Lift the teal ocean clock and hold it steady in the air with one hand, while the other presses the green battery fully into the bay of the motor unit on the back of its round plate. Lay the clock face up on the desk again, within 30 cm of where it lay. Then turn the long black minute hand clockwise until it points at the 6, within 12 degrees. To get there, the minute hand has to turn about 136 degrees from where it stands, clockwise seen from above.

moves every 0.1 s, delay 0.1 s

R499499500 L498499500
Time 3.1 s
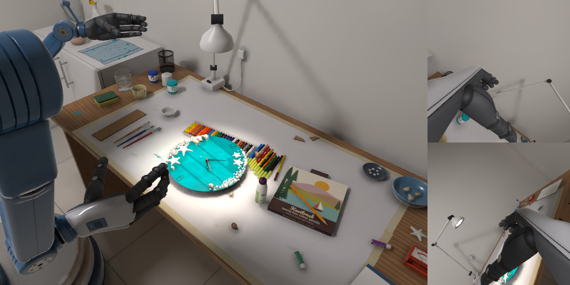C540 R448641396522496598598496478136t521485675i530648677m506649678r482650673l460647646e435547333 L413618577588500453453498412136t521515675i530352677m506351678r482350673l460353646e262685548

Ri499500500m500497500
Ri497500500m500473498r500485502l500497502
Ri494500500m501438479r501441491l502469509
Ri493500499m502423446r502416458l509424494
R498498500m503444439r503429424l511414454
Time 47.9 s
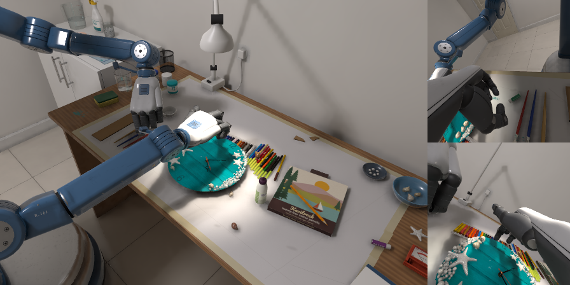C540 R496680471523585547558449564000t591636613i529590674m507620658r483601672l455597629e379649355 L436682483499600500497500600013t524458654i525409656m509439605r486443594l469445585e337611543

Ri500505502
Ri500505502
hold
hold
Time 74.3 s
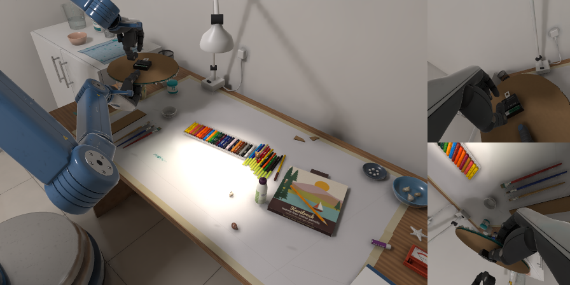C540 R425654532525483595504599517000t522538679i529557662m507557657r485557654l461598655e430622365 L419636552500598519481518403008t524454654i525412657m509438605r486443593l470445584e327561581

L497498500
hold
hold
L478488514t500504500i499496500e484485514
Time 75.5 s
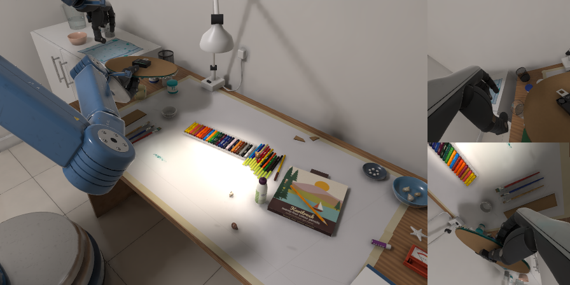C540 R424644529527515595490599487000t522538679i529557662m507557657r485557655l461598655e443609373 L383626577501598519480519404045t521479674i521386677m509438605r486443593l470445584e291542601

R495466497478502513500 L461499522501504500500t502510503i500490502e452495513
R496466498477503515500 L464500519502508499500t501512501i500489501e452495510
R497467499477505517500 L467502516504511498500t500513500i500489500
R499468501477508519500 L471502513504513496500t500514500i500489500
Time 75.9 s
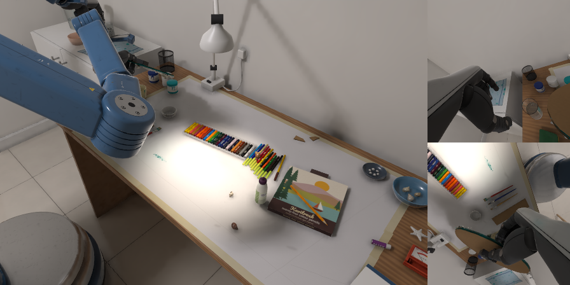C540 R422634527525547585470587461000t522538679i529557662m507557657r485557655l461598655e452599391 L371626584505597522470522407064t522491676i521374678m509438605r486443593l470445584e270540605

R500471501478511520500 L472504510504515496500t499513500i500489500e441510504
R501473502480514519500 L473504509505516496500t499512500i500489500
R502476501482516519500 L472504509505516496500t499511500i500490499
R503480501483518519500 L473503509504516495500t500510499i501491498
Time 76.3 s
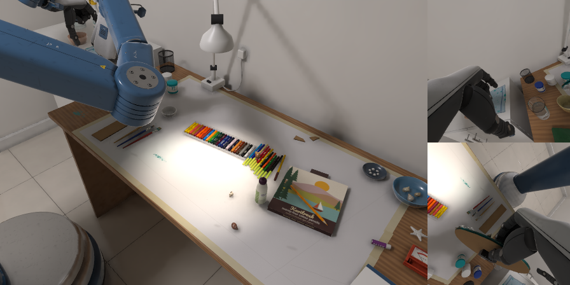C540 R423624526519578559435555447000t522538679i529557662m507557657r485557655l461598655e455594409 L359628590517595526449531420091t521510676i521358678m509438605r486443593l470445584e245543606

R504484500485520518500 L473503509504516495500t500508499i500492499
R505487499486523516500 L473503509504516495500e433506484
R507489498488524515500 L472504509504516495500i500498500e432504480
R508492496490525514500 L473504509504516495500e433509475
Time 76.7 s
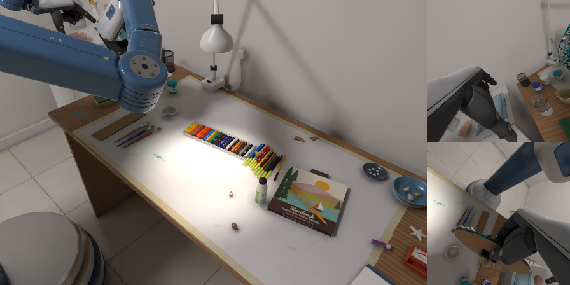C540 R424621525514591539413530462000t522538680i528557662m507557657r485557655l461598655e455593416 L350629593528592527436539434100t521516675i521351676m509438605r486443593l470445584e216545600

R508495494491527513500 L473504509504516495500e434515470
R508498492493528511500 L473504510504516495500e437514467
R509499491495528510500 L477503508504513496500
R510502489496529509500 L487501504502507497500
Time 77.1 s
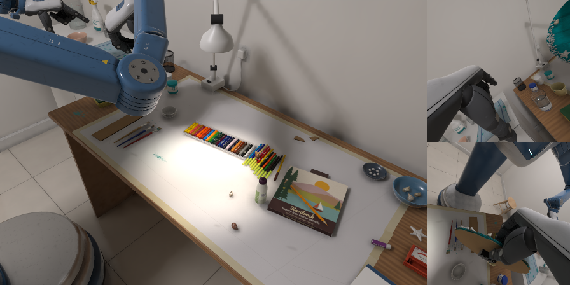C540 R428620521509597521400508504000t522538680i528557662m507557657r485557655l461598655e455594411 L339631597539588526425547453100t521516675i521352676m509438605r486443593l470445584e191550587

R511504486498530508500
R511505484500530506500
R510506482502530505500
R510507480503531504500
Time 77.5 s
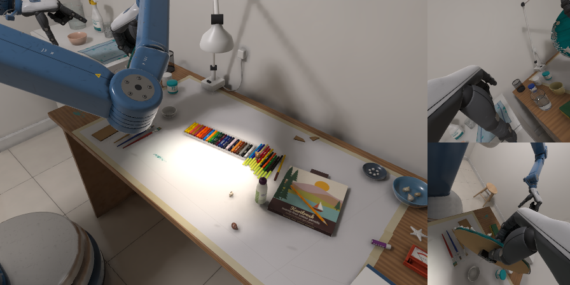C540 R432622515508598516409500542000t522538680i528557662m507557657r485557655l461598655e454596394 L340631597540588525425547453100t521516675i521352676m509438605r486443593l470445584e189550586

R510508478505531504500 L499499499
R510509476507530503500
R509511474508530502500
R509512473509529502500
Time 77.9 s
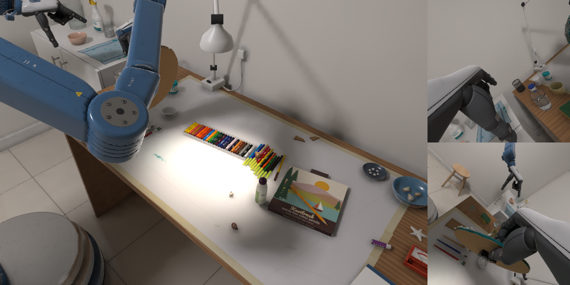C540 R437627505511597520442490580000t522538680i528557662m507557657r485557655l461598655e449594368 L339631597540588525425548453100t521516675i521352676m509438605r486443593l470445584e189550586

R509512473510527501500
R509511473511524500500e486463441
R508511473511522500500e489451447
R506509477510518499500e492453461
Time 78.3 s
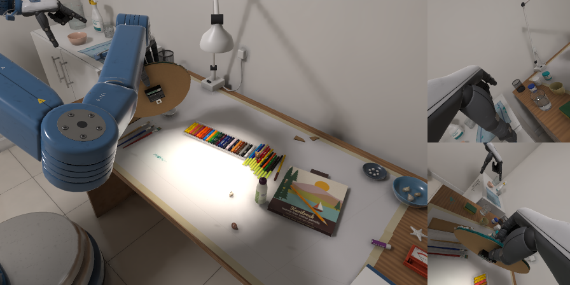C540 R441632496517594528470478593000t522538680i528557662m507557657r485557655l461598655e443580343 L340631597540588525425547453100t521516675i521352676m509438605r486443593l470445584e189550586

R503507482508513499500e493467475
R501505485506510499500e494478484
R502505486506510499500e494482486
R503505486506510499500e494485488
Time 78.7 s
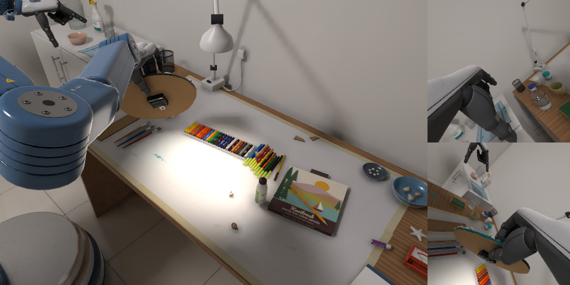C540 R443635489523591535488467594000t522537680i528557662m507557657r485557655l461598655e440567333 L340631598540588525425547453100t521516675i521352676m509438605r486443593l470445584e189550586

R502505486506509500500e494488490
R502505487505509500500e496489492
R502505487505508499500e497489494
R503504487506508499500e497489496
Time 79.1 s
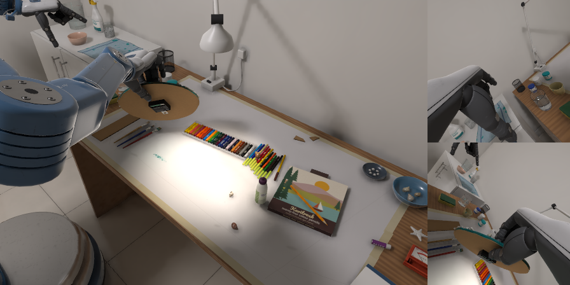C540 R444637485527588538498461592000t522537680i528557662m507557657r485557655l461598655e438561329 L340631597540588525425547453100t521516675i521352676m509438605r486443593l470445584e189550586

R502505487506508499500e498490497
R502504487506507499500e498491497
R502505487505507499500m500500498r500500499e499493498
R503505485506508499500
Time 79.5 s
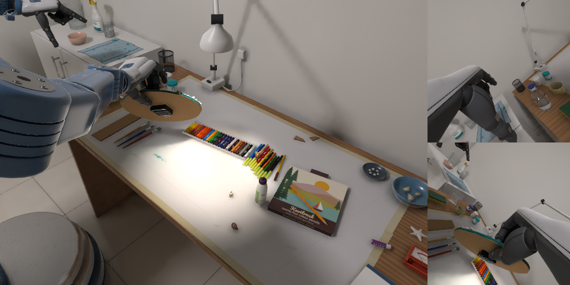C540 R446640480532585543508453588000t522538680i528557662m507558656r485557654l461598655e438556328 L340631597540588525425547453100t521516675i521352676m509438605r486443593l470445584e189550586

R503506483508510499500m501499497
R503509480509510499500m501498497
R503510478510511498500m501496497r500498500
R504511478510511498500m500495497
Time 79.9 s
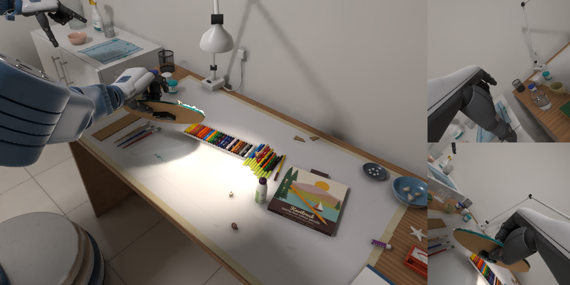C540 R448644472540578549520441578000t522537680i528557662m508558656r485557654l461598655e438553327 L340631597540588525425547453100t521516675i521352676m509438605r486443593l470445584e189550586

R506518470513514497500
R509525461518518496500
R510531454522519494500
R510535452522518492500
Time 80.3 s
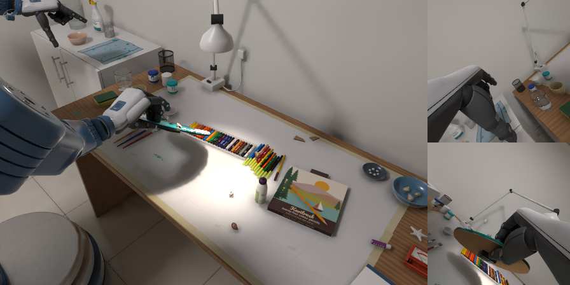C540 R452652459554563556531424557000t522537680i528557662m507557656r485556654l461598655e431567322 L340631597540588525425547453100t521516675i521352676m509438605r486443593l470445584e189550586

R510539451521517490500e457571484
R511542453520516488500e460571495
R510543459518514487500e462569503
R509543466515511487500
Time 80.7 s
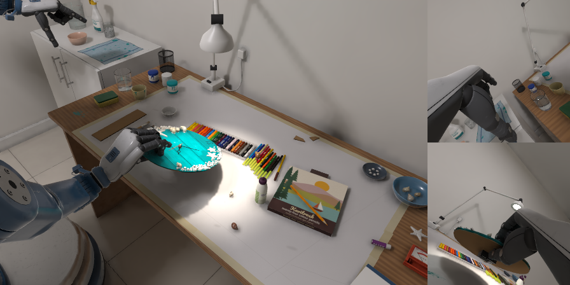C540 R457667440573536558526407525000t522537680i528557662m507557656r485556654l461598655e415594319 L340631597540588525425547453100t521516675i521352676m509438605r486443593l470445584e189550586

R507540474511509490500
R505536482507506493500
R503528491504504495500
R502522497501503498500
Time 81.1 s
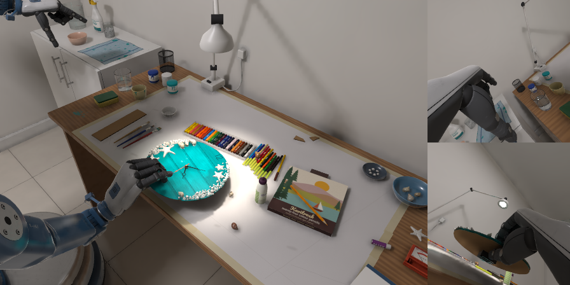C540 R460681431580520556516402511000t522537680i528557662m507557656r485556654l461598655e403613324 L340631597540588525425547453100t521516675i521352676m509438605r486443593l470445584e189550586

R501515500
R500511499
R499507499
hold
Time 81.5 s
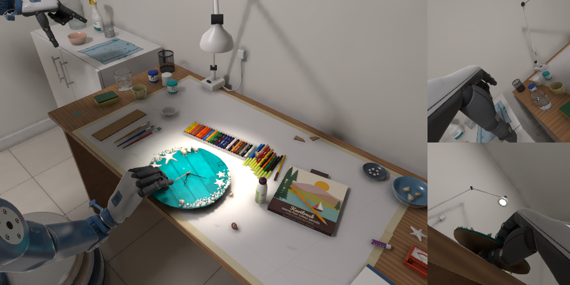C540 R460687431581520555517402511000t522537680i528557662m507557656r485556654l461598655e401618326 L340631597540588525425547453100t521516675i521352676m509438605r486443593l470445584e189550586

hold
hold
hold
hold
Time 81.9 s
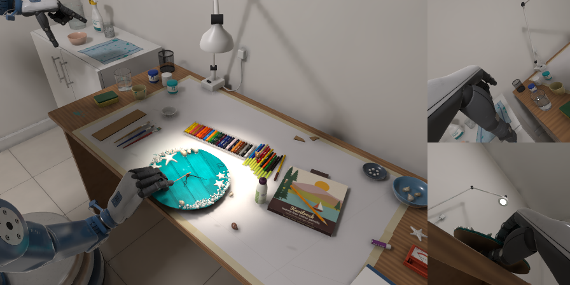C540 R460687431581520555517402511000t522537680i528557662m507557656r485556654l461598655e401618326 L340631597540588525425547453100t521516675i521352676m509438605r486443593l470445584e189550586

hold
hold
hold
hold
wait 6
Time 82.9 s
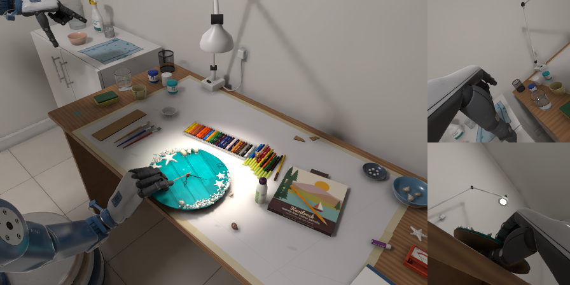C540 R460687431581520555517402511000t522537680i528557662m507557656r485556654l461598655e401618326 L340631597540588525425547453100t521516675i521352676m509438605r486443593l470445584e189550586

hold
hold
hold
hold
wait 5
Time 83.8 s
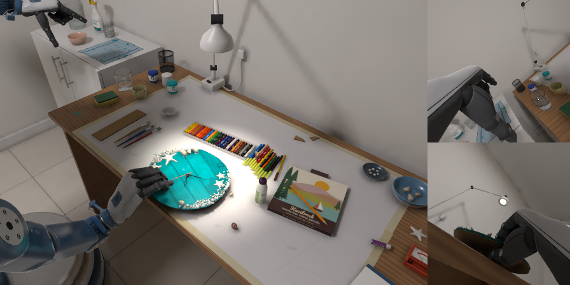C540 R460687431581520555517402511000t522537680i528557662m507557656r485556654l461598655e401618326 L340631597540588525425547453100t521516675i521352676m509438605r486443593l470445584e189550586

hold
hold
hold
hold
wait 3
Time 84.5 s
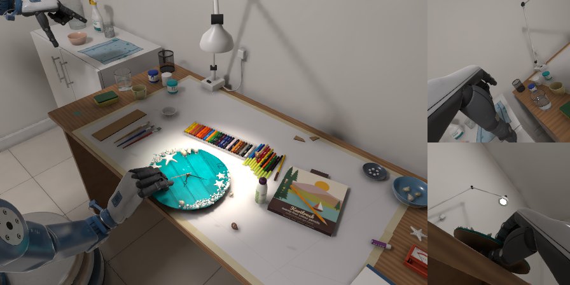C540 R460687431581520555517402511000t522537680i528557662m507557656r485556654l461598655e401618326 L340631597540588525425547453100t521516675i521352676m509438605r486443593l470445584e189550586

hold
hold
hold
hold
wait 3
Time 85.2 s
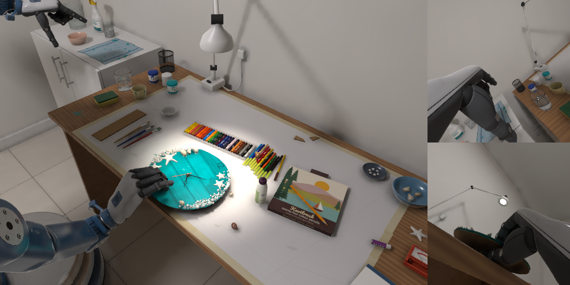C540 R460687431581520555517402511000t522537680i528557662m507557656r485556654l461598655e401618326 L340631597540588525425547453100t521516675i521352676m509438605r486443593l470445584e189550586

hold
hold
hold
hold
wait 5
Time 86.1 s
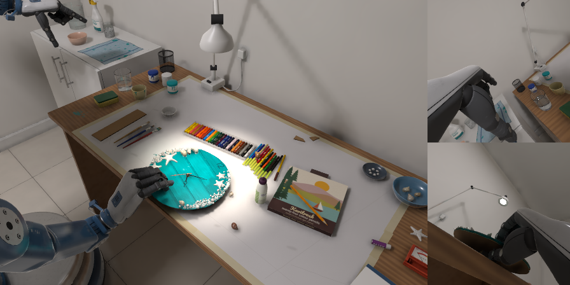C540 R460687431581520555517402511000t522537680i528557662m507557656r485556654l461598655e401618326 L340631597540588525425547453100t521516675i521352676m509438605r486443593l470445584e189550586

hold
hold
hold
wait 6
R501499500498500502500t500512498i499493495m500499500r500501500
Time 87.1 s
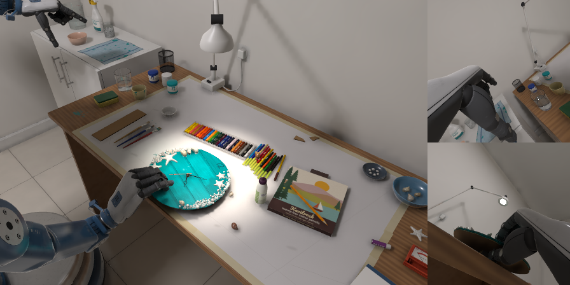C540 R460687431581520555517402511000t522537680i528557662m507557656r485556654l461598655e401618326 L340631597540588525425547453100t521516675i521352676m509438605r486443593l470445584e189550586

R502499501496500505500t500503500i500498499m500499500r500501500
R502498501496500506500t500499500i500501500m500501500
R502499501496500506500l500501500
R502500501496500507500t500500499i500501500m500501500r500501500l500502500
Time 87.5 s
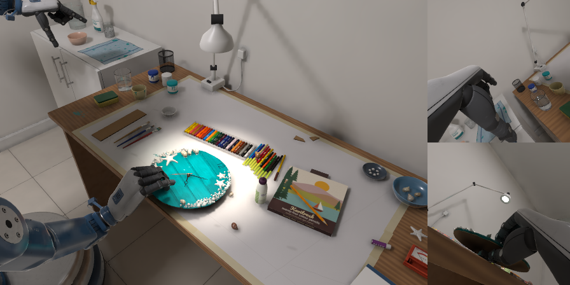C540 R461687432580529553524404516002t522535680i528558663m507558656r485557654l461598655e404613324 L339631597540588525425547453100t521516675i521352676m509438605r486443593l470445584e189550586

R503499501496500507500t500500499i500501500m500501500
R503499501495500507500t500500499i501509505m500509506r500508505l500504500
R501499501495499506500t500499498i502524511m499516512r500519509l500507500
R495499497497499504500t500499497i502539513m499525515r499527511l500510500
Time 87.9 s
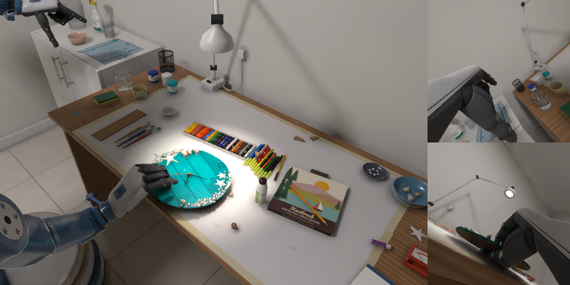C540 R463688432576540551533408522009t522534679i529564666m507563659r485562657l461602655e407607321 L340631597540588525425547453100t521516675i521352676m509438605r486443593l470445584e189550586

R488499492t499499497i501533510m499529514r498523511l500508500
R483499489t499501498i500517504m499521509r498520509l500504500
R482498487t499502499r498512506l500500499
R479499485t500503499i499499500m500504502r499508502l500498500
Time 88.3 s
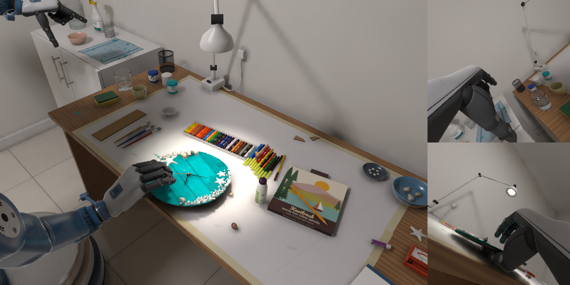C540 R457688429575543551535409524043t521533676i530600678m506594676r483592671l461610655e406605319 L340631597540588525425547453100t521516675i521352676m509438605r486443593l470445584e189550586

R477499484i499498500r499503501l500497500
R475496484500500501500t500503500r500502500
R478491485499501503500i500498500l500497500
R485483488496501506500t500502501l500497500
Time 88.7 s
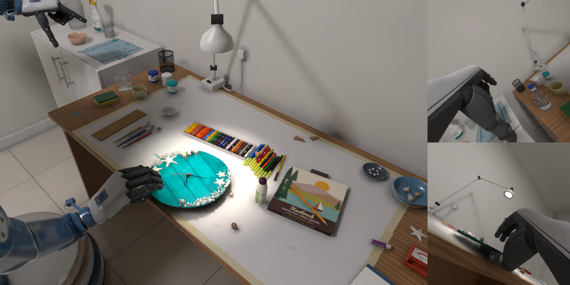C540 R448687422574544550536410524041t521536675i529598678m506597677r483597672l461607655e405601315 L340631597540588525425547453100t521516675i521352676m509438605r486443593l470445584e189550586

R495476493494501509500t500500501l500497500
R508475501492502512500l500497500
R520478508491503514500
R528481512491503515500l500497500
